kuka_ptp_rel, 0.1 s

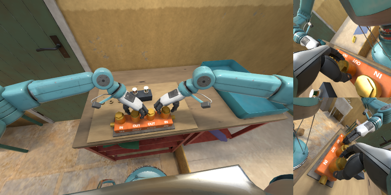R joints 83 58 -86 121 93 -52 -26, 400 -139 113, 0 -1 -100, 10 100 -1, 49, tips 15 15 124, 24 79 125, 7 78 125. L joints 87 30 -89 105 102 -58 -44, 400 13 113, 2 -1 -100, 36 93 0, 49, tips 16 -14 125, 24 -79 126, 7 -79 125. Torso joints 267. Base. Head -8 51. Camera 160 -10 535, 62 -8 -78, -13 -99 0

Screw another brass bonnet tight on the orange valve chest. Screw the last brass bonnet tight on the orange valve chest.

R: PTP_REL {A1 0.07, A2 -2.78, A3 0.76, A4 -3.88, A5 4.67, A6 -5.31, A7 -10.39}
R: GRIP(48.7)
L: PTP_REL {A1 0.05, A2 1.49, A3 -0.56, A4 4.03, A5 -8.98, A6 1.98, A7 14.87}
L: GRIP(49.3)
